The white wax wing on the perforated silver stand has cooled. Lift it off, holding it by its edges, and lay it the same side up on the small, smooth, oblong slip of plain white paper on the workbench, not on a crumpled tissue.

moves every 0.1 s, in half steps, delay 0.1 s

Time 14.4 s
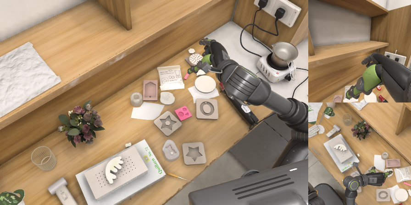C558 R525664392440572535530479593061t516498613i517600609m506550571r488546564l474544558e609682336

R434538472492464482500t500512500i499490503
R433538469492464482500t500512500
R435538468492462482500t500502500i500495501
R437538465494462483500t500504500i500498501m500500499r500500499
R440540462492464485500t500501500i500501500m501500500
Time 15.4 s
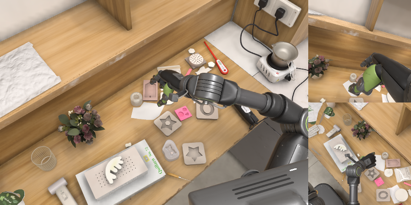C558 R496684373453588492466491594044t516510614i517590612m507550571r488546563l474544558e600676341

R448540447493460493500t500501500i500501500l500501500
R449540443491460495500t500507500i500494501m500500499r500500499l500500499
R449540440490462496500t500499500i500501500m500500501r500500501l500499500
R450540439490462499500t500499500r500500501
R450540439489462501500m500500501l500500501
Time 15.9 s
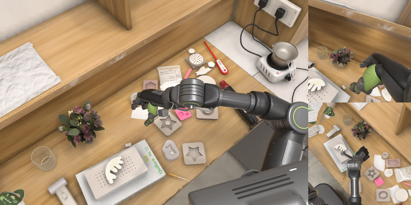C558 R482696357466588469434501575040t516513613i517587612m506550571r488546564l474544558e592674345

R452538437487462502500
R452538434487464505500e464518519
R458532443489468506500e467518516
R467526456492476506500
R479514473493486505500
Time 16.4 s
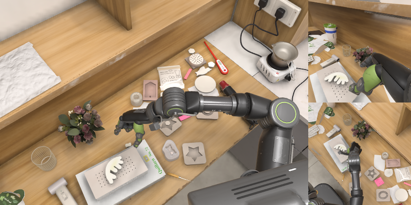C558 R473704344474584453416505554041t516512613i517588612m506550571r488546564l474544558e585677348

R491506486
hold
hold
hold
hold
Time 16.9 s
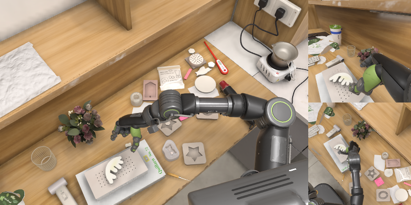C558 R471705341475583450414505551041t516512613i517588612m506550571r488546564l474544558e582677349

hold
R498498496
hold
hold
hold
R498500496
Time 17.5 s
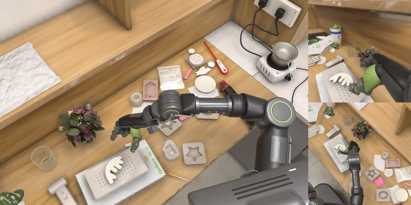C558 R471705341475583450414505551041t516512613i517588612m506550571r488546564l474544558e582677349

R491508489503500500500
R485520478504500498500
R473532464506500497500
R465540455507498495500
R464546451507498495500
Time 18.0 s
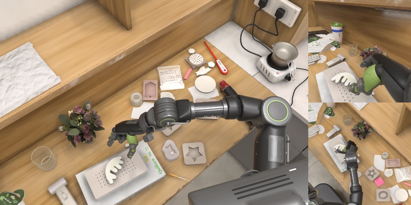C558 R466711335477585452414504550042t516512613i517588612m506550571r488546564l474544558e578676350

R467548456506500497500
R477542469504500498500
R488534484
R495518493
R500506497
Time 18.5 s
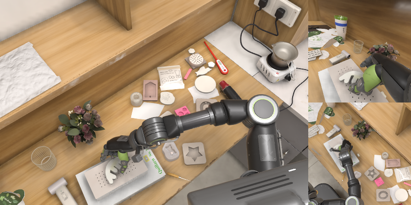C558 R461721329478586455414505550042t516512613i517588612m506550571r488546564l474544558e571675350

hold
hold
hold
R499500499
R499506499
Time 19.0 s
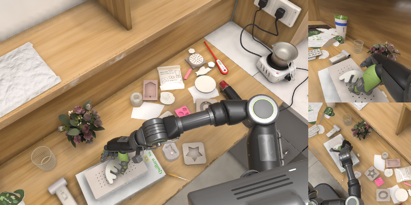C558 R461721329478586455414504550042t516512613i517588612m506550571r488546564l474544558e571675350

R499510499
R500512497
R500512497
R500512497
R499512499
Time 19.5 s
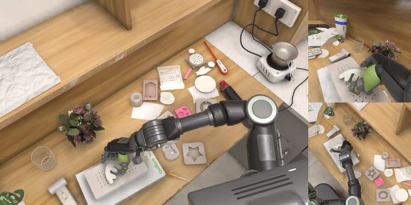C558 R461724329478586455414504550042t516512613i517588612m506550571r488546564l474544558e571676351

R499512499
R499512499
R500510497
R500498497
hold
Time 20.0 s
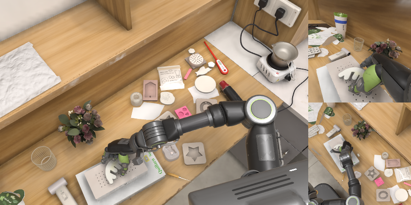C558 R461726329478586455414504550042t517511613i517588612m506550571r488546564l474544558e570677351

hold
hold
hold
hold
hold
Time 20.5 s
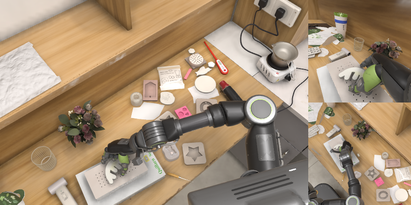C558 R461725329478586455414504550042t516512613i517588612m506550571r488546564l474544558e570677351

R501496499t500503500i500497500
Rt500508500i500492501
R500496497t500512500i500490501
Ri500491501
Rt500509500i501491500
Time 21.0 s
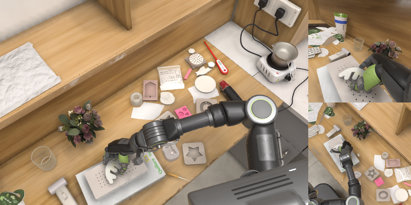C558 R461725329478586455414504550029t516520613i517581613m506550571r488546564l474544558e571677351

Rt500505500i500499500
Rt500501499i500497500m500500499r500500499
Rt500506498i500493500m500500498r500500498l500500498
R499500499t501508498i501488500m500499497l501500498
Rt501509498i501490500r500500498
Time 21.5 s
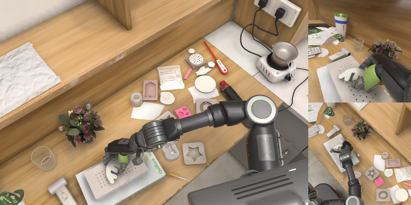C558 R461725329478586455414504550026t516522613i517577613m506550570r488546563l474544557e571676351

Rt501513497i501488499m500500497r500500498l501500498
Rm500500497r500500498
Rt501513498r500500498l500500498
Rt502513498i501492500m500500497r500500498l500500498
R501492501
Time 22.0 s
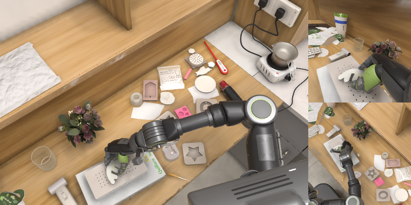C558 R461725329478586455414504550025t516520613i518573613m506550565r488546560l475544554e571676351

R503478506500502500500m500500498r500500498l500500498
R509462519500510500500t502514497m500500498r500500498
R518454540501522499500
R527458560501532499500i501490499m500500498r500500498l500501499
R533468573500538500500
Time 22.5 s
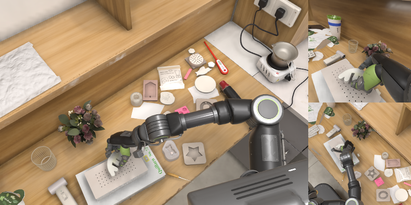C558 R464717337473587458421504561025t516522613i518576613m506550562r488546557l474544552e576674349

R536480579500540500500
R536488579500540500500
R535494578501542499500
R533500576501542499500
R532504575503542500500
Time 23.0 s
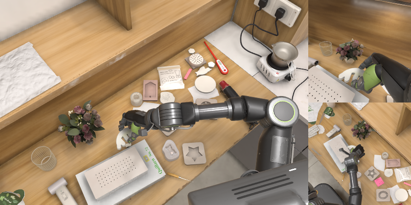C558 R473714357460587470447505585024t516522613i518576613m506550561r488546556l474545552e584674348

R532508575501542501500
R533514573500542500500
R533520573500542500500
R532526572501542499500
R532532572501542499500
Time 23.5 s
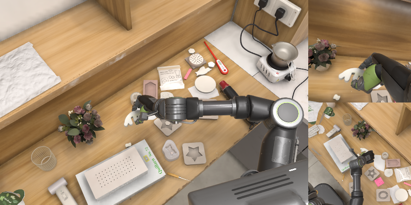C558 R480717375452586485478505597024t516522613i518577613m506550561r488546556l474545552e587675347

R529542569501542499500
R529552569501542499500e483514509
R524564560500536500500e482520511
R521576549500528500500e482522511
R516576533500516500500e486522509
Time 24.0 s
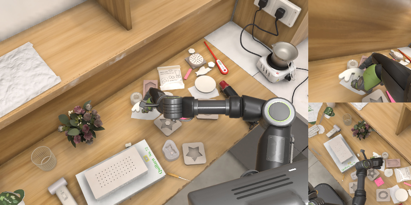C558 R487731393450587501511505599024t516522613i518577613m506550561r488546556l474545552e584678349

R508564518
R503542506503502500500
R500516497
hold
R500498497500500500500
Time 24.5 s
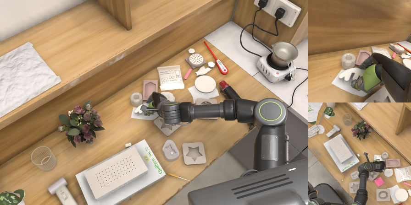C558 R489743397450587505517504599024t516522613i517577613m506550561r488546556l474545552e581682350

Rt503512498m500501500r500501499l500501499
hold
R500502497
R500506497
R500510497
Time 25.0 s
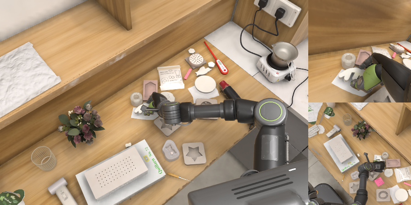C558 R489743397450587505517504599025t518522613i518576613m506550561r488547555l474546551e581682350

R499512499t500512497r500501499
R499512499
R500512497
R501510499
R500498497
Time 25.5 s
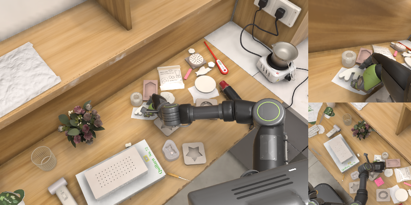C558 R489746397450587505517504599025t517522613i518576613m506551561r488548555l474546550e581682351

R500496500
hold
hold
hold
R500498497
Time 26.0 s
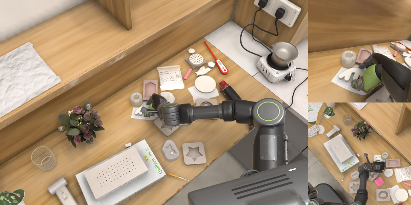C558 R489746397450587505517504599025t517522613i518576613m506551561r488548555l474546550e581682351

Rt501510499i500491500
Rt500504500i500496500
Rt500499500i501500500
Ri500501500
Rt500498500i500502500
